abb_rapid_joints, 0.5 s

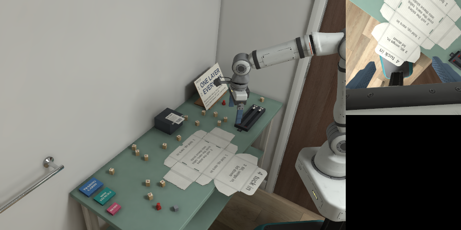R joints 19 7 108 0 65 -19, 474 -140 332, 0 0 -100, 0 -100 0, 110. Torso joints 516. Base. Camera 829 940 1123, -7 -80 -59, -100 8 1
MoveAbsJ [18.7,7.2,108.1,0.1,64.6,-18.8], vmax, fine, tool0;
g_MoveTo 110.0;
Set_torso [516.0];
Set_base [0.0,0.0,0.0];

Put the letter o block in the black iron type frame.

MoveAbsJ [19.0,7.3,108.1,0.2,64.5,-19.1], vmax, fine, tool0;
Set_base [89.3,-2.6,-4.9];
